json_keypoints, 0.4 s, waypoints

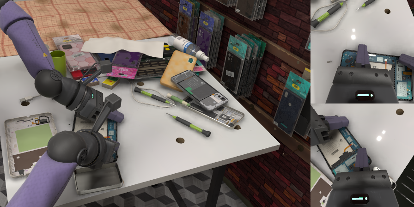R 471 -47 19, 61 52 -59, 65 -76 -1, 0. L 514 49 16, 80 -22 -55, -27 -96 -1, 0. Camera 300 -595 551, 35 73 -59, 92 -39 7
{"right": {"points": [397.8, -110.2, 90.3, 465.0, -39.8, 19.3, 477.9, -55.1, 19.2]}, "left": {"points": [417.7, 75.5, 82.1, 511.3, 39.1, 15.5, 516.7, 58.3, 15.7]}}

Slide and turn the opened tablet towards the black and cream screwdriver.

{"right": {"points": [399.5, -109.4, 86.0, 466.6, -39.9, 14.0, 479.4, -55.3, 14.0]}, "left": {"points": [410.2, 75.9, 80.1, 504.0, 41.4, 13.0, 509.0, 60.8, 12.9]}}
